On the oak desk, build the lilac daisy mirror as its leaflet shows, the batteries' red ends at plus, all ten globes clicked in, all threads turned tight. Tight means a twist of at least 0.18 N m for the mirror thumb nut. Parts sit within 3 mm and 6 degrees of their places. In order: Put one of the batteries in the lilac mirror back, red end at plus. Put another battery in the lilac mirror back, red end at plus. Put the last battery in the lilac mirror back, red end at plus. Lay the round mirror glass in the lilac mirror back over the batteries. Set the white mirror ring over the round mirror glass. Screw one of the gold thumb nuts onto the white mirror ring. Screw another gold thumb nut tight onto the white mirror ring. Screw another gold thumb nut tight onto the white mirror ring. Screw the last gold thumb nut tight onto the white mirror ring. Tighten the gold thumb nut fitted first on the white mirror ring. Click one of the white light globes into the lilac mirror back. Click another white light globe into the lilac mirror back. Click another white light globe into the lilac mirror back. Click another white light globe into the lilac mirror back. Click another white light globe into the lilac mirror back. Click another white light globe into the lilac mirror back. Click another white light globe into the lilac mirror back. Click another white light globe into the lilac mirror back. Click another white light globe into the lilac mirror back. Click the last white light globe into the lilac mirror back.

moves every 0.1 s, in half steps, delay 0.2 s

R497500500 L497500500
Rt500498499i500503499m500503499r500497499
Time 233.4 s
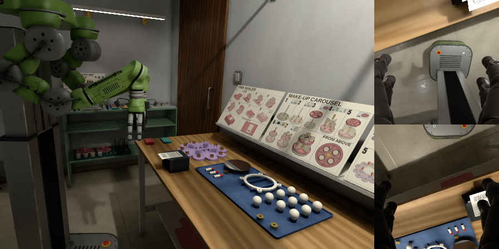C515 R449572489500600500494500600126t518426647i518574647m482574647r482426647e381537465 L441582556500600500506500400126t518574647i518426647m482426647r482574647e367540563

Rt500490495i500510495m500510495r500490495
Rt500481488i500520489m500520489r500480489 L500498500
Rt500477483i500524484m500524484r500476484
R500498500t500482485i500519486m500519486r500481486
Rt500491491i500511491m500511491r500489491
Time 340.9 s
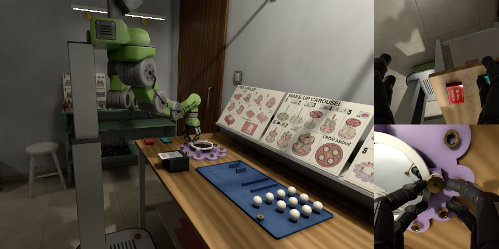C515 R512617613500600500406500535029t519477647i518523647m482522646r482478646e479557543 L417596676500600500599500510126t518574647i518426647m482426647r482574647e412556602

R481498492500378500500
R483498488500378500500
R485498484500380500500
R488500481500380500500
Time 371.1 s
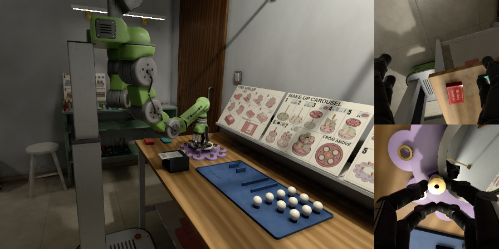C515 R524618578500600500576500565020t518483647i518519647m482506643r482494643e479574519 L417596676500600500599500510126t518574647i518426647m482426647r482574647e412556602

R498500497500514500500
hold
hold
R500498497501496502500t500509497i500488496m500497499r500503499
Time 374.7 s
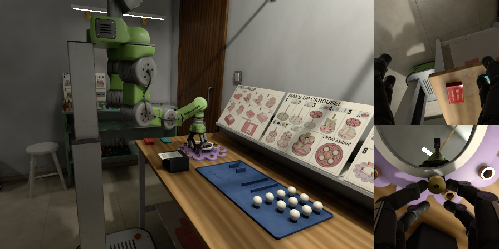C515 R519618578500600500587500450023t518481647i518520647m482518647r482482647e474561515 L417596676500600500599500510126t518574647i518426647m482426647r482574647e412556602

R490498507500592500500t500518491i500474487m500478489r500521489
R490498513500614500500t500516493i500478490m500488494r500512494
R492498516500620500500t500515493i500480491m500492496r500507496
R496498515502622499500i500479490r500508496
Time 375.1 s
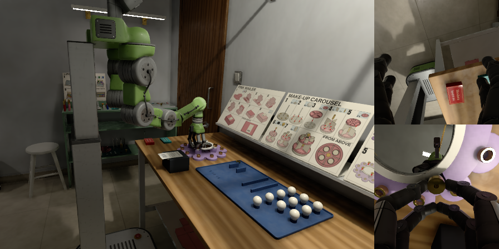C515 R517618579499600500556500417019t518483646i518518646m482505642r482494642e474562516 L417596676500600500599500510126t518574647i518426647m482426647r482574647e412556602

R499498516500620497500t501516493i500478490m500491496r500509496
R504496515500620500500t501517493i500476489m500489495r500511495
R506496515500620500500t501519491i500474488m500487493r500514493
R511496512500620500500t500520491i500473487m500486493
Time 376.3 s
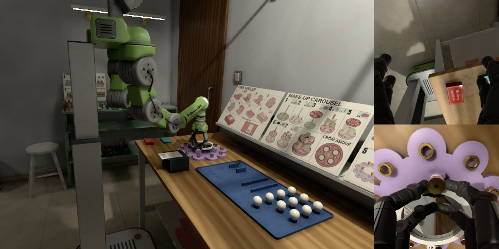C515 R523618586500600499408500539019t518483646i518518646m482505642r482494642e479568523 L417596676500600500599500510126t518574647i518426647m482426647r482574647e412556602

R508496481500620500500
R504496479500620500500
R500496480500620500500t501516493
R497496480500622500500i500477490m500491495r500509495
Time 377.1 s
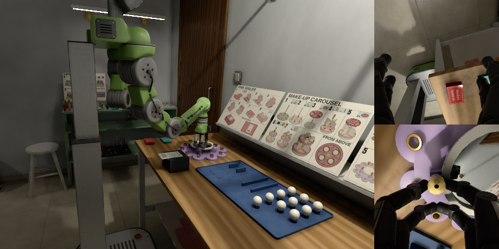C515 R525618579501600500552500586019t519483646i518518646m482506642r482494642e480574520 L417596676500600500599500510126t518574647i518426647m482426647r482574647e412556602

R484496492500604500500
R488496494500570500500
R495496496500536500500t500514494i500479491m500493496r500507497
hold
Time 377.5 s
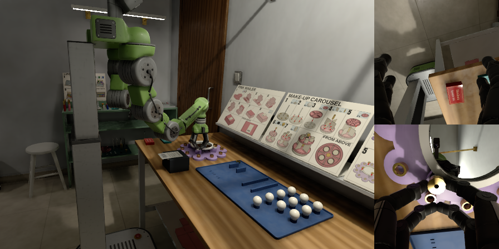C515 R522618577500600500597500526019t518483646i518518646m482506642r482494642e478576518 L417596676500600500599500510126t518574647i518426647m482426647r482574647e412556602

R499496498i500480491
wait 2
Rt500515494i500478491m500492496r500508496
hold
R499494498
hold
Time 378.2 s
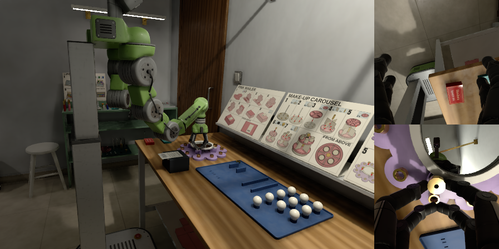C515 R522618577500600499598500517019t518483646i518518646m482506642r482494642e478577518 L417596676500600500599500510126t518574647i518426647m482426647r482574647e412556602

hold
R500494497503498500500t501511495i500484493m500494497r500506497
R502494499503492500500t500504499i500494498m500498499r500502499
R503494500500482500500t500499500i500501500m500501500r500499500
R503496500500466500500i500502500m500501500r500499500
R507498502500434500500t500499499i500502500m500502500r500498500
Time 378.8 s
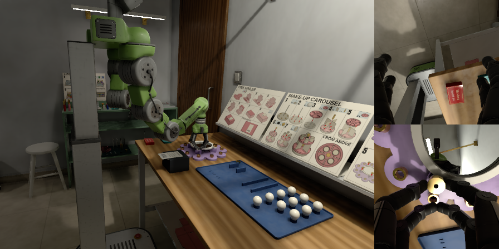C515 R522618577500600500598500521021t518481647i518518647m482506642r482494642e478577518 L417596676500600500599500510126t518574647i518426647m482426647r482574647e412556602

R512502503500402500500t500499499i500502500m500502500r500498500
R513500508500384500500t500496500i500504500m500507501r500493501
R511500512501380502500t500496500i500503500m500511503r500489503
R506498515500378500500t500498500m500511503r500489503
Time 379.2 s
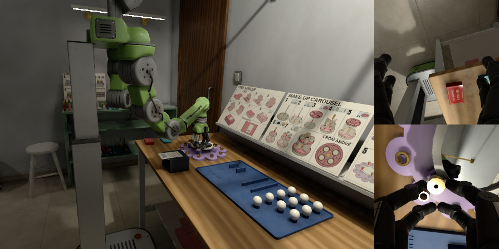C515 R524618579500600499574500568026t518479646i518521647m482509642r482491642e479575519 L417596676500600500599500510126t518574647i518426647m482426647r482574647e412556602

R504498515502378499500m500509503r500491503
R499498516502380499500
R494500515500380500500m500503501r500497501
R491498514500380500500
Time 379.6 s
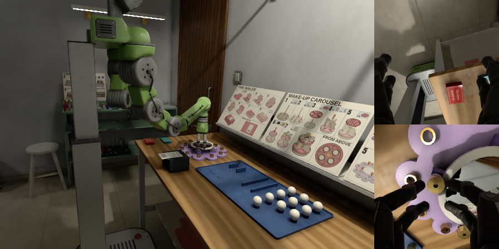C515 R526618582500600500496500600031t518476646i518523647m482521646r482479646e480572521 L417596676500600500599500510126t518574647i518426647m482426647r482574647e412556602

R488498511500380500500
R487498510500378500500m500501500r500499500
R483498508500378500500
R480498503500380500500
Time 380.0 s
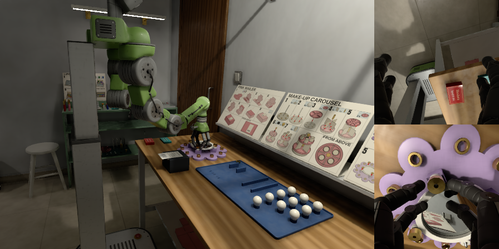C515 R524618585500600500422500563031t518476646i518523647m482522646r482478646e480569523 L417596676500600500599500510126t518574647i518426647m482426647r482574647e412556602

R480498497500380500500
R481498494500380500500
R481500492501380502500
R483500488501380502500
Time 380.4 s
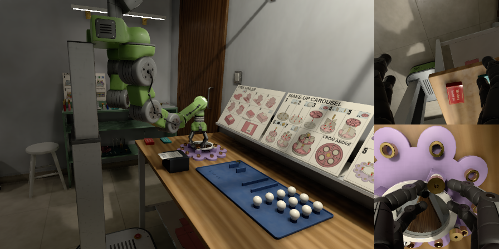C515 R520618586500600499402500481031t518476646i518523647m482523646r482477646e478568523 L417596676500600500599500510126t518574647i518426647m482426647r482574647e412556602

R486500485500380500500
R490498483502378499500
R493498480500378500500
R497498480500380500500
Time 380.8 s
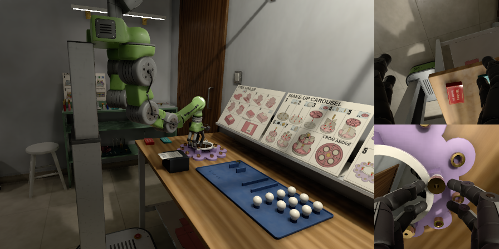C515 R517618584500600500450500414031t518476646i518523647m482523646r482477646e476567521 L417596676500600500599500510126t518574647i518426647m482426647r482574647e412556602

R500498480500380500500
R504498479500380500500
R507498482500386500500t500502500i500497500m500498500r500502500
R506500488500428500500t500505500i500495500m500496500r500504500
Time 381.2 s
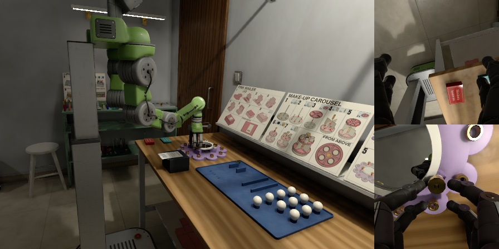C515 R517618580500600500533500406031t518476646i518523647m482523646r482477646e474565517 L417596676500600500599500510126t518574647i518426647m482426647r482574647e412556602

Ri500495500m500496500r500504500
R499498498500500500500t500504500i500495500m500496500r500504500
R497498500500512500500t501500500i500499500m500496500r500504500
R494498505500552500500t500504498i500492497m500494498r500506498
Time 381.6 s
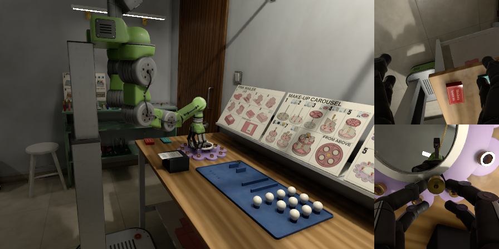C515 R518618579500600500569500427023t518480647i518520647m482520646r482480646e474564516 L417596676500600500599500510126t518574647i518426647m482426647r482574647e412556602

R493498510500596500500t500512495i500480492m500484493r500516493
R494498515500620500500t500520491i500471485m500475487r500525487
R496498518502626499500t500521491i500470485m500478489r500522489
R500498517502626499500t500522491i500470485
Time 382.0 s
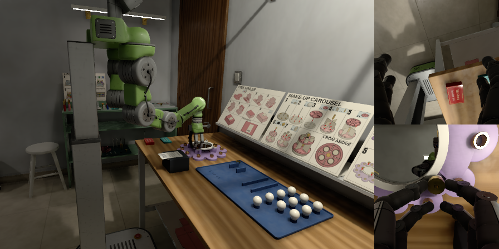C515 R517618580500600500530500404020t518482646i518518646m482508642r482492642e474565517 L417596676500600500599500510126t518574647i518426647m482426647r482574647e412556602

R505496516500626500500
R508496514500624500500i500469485
R511498512500624500500
R513498508500624500500
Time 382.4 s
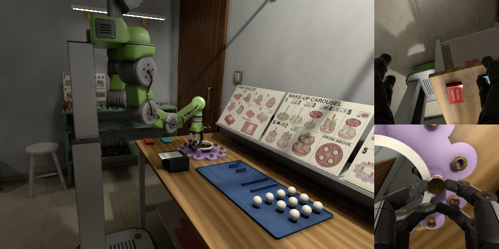C515 R518618584500600500444500417019t518483646i518518646m482505641r482495641e476567520 L417596676500600500599500510126t518574647i518426647m482426647r482574647e412556602

R516498505500626500500
R517498500502626499500
R518496497500626500500
R517496492500624500500
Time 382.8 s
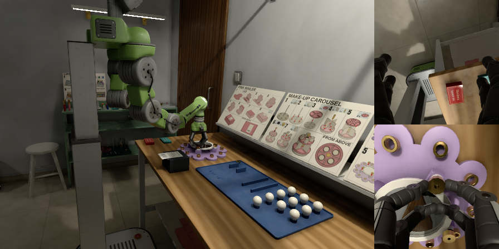C515 R521618586500600500400500491019t518483646i518518646m482505641r482495641e478568523 L417596676500600500599500510126t518574647i518426647m482426647r482574647e412556602

R516498491500624500500
R512498486500624500500
R510496483500626500500
R507496480500626500500
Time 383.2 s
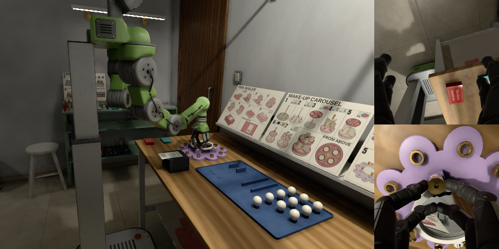C515 R524618585500600500430500571019t518483646i518517646m482505641r482495641e480570523 L417596676500600500599500510126t518574647i518426647m482426647r482574647e412556602

R503498480500624500500
R497498480500624500500
R494496479500626500500
R491498482500626500500
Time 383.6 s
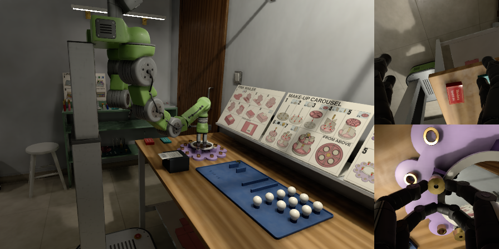C515 R526618581500600500511500599019t518482646i518517646m482505641r482495641e480572521 L417596676500600500599500510126t518574647i518426647m482426647r482574647e412556602

R488498484500624500500
R485496486500618500500
R486496491500608500500
R488498494500574500500
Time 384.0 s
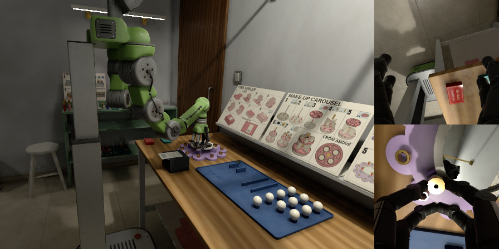C515 R524618578500600500584500554019t518482646i518517646m482505641r482495641e479576519 L417596676500600500599500510126t518574647i518426647m482426647r482574647e412556602

R494498495500538500500
hold
hold
hold
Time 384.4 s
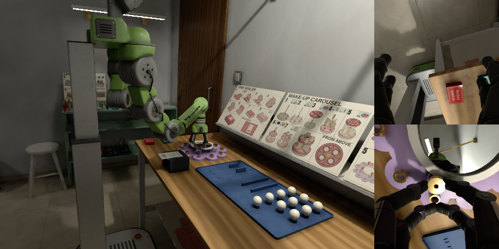C515 R522618577500600499599500512019t518482646i518517646m482505641r482495641e478577518 L417596676500600500599500510126t518574647i518426647m482426647r482574647e412556602

R500496497501496502500t500511496i500484494m500492497r500508497
R500496497501492502500t499500500i500499500m500499500r500501500
R502498499500482500500t500499500i500501500m500501500r500499500
R504498499502466499500t500499500i500501500m500501500r500499500
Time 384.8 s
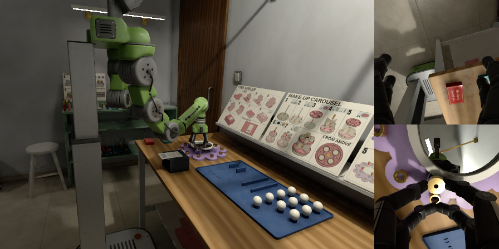C515 R522618577499600500599501514020t518482646i518518647m482506642r482494642e478577518 L417596676500600500599500510126t518574647i518426647m482426647r482574647e412556602

R508492501502432499500t500499499i500502499m500502499r500498499
R512488503500400500500t500498500i500502500m500502500r500498500
R513490510500382500500t500497500i500504500m500503500r500497500
R511496512500378500500i500503500m500505501r500495501
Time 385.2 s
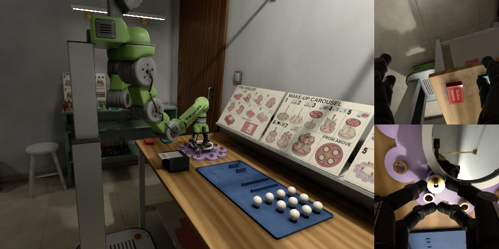C515 R523617578500600500588500547025t518479646i518520647m482508642r482492642e478576518 L417596676500600500599500510126t518574647i518426647m482426647r482574647e412556602

R508498514500378500500t500499500m500509503r500491503
R504498515500378500500m500510504r500490504
R499498516502378499500m500509503r500491503
R495498516502378499500m500506502r500494502
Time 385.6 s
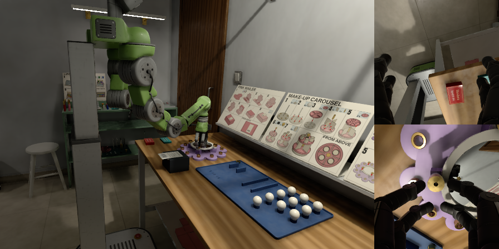C515 R526616581500600499522501598030t518477647i518523647m482515643r482485643e481573521 L417596676500600500599500510126t518574647i518426647m482426647r482574647e412556602

R492498513500378500500r500496501
R490498513500378500500m500502501
R487498510500378500500
R483498508500378500500
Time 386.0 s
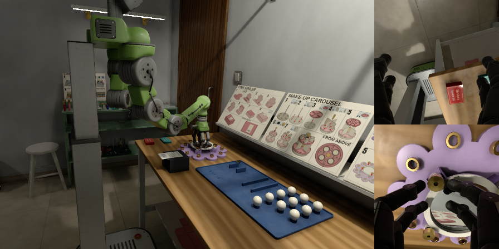C515 R525616584500600500439500579030t518477647i518523647m482522646r482478646e481570523 L417596676500600500599500510126t518574647i518426647m482426647r482574647e412556602

R480498503500378500500m500501500
R480498500502378499500
R481498494502378499500
R481500492500378500500
